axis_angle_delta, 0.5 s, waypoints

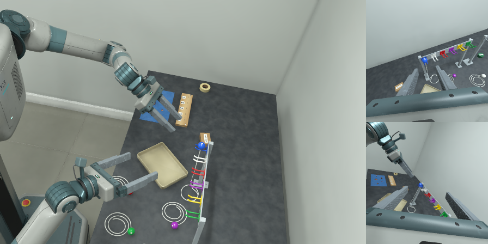R 547 -214 445, 78 58 -21, 62 -73 29, 128. L 675 38 382, 73 -30 -61, -41 -91 -3, 58. Camera 533 -858 1345, 13 68 -72, 99 -5 13

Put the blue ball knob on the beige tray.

right position: 0.0 -0.1 0.0; rotation: -0.20 -0.82 0.54 0.1
left position: 6.3 -2.8 -4.6; rotation: -0.25 -0.33 0.91 13.0
